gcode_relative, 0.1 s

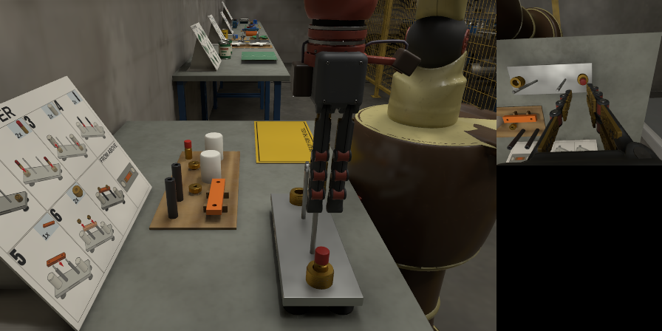R 493 319 181, 0 0 -100, 33 94 0, 32. Camera 731 699 410, -30 -86 -41, -94 33 0

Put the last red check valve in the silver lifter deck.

G91 G1 X3.3 Y-21.9 Z7.8 A0.1 B-0.1 C-2.1 S37.2
